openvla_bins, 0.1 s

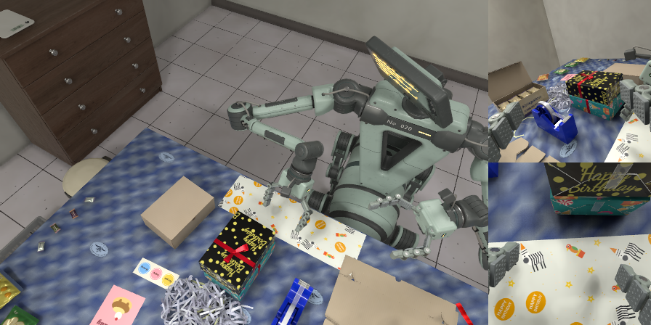R 115 168 1012, -24 82 52, -71 -52 48, 116. L 322 160 786, -98 17 -5, -17 -78 60, 116. Camera 972, 1 -61 -79

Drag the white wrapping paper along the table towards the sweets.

130 128 135 133 129 130 255 128 128 128 128 128 128 255
